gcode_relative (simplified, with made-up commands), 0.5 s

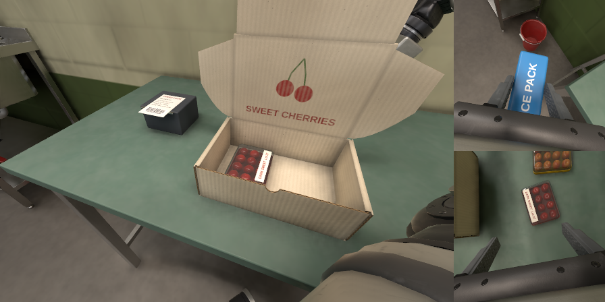R 359 -543 129, 28 36 -89, 77 -64 -1, 110. L 607 420 113, 59 0 -81, 0 -100 0, 55. Base. Head -29 41. Camera 114 -41 310, 66 -37 -66, -49 -87 0

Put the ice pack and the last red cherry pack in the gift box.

T1 G91 G1 X46.4 Y20.8 Z-38.3 A-0.1 B-0.2 C2.8 S110.0
T2 G91 G1 X0.0 Y0.0 Z0.0 A0.0 B0.0 C0.0 S52.9
